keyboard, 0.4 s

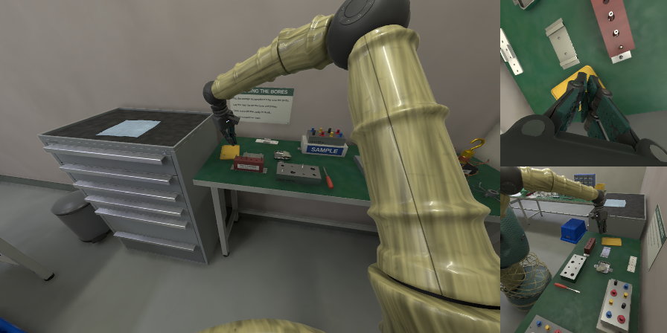R -90 354 729, 19 96 22, -74 29 -60, 4. Base. Camera 465, 0 57 82, 100 0 0

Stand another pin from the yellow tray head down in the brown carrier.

> d24 r27 s22 i12 q24 l14 x4
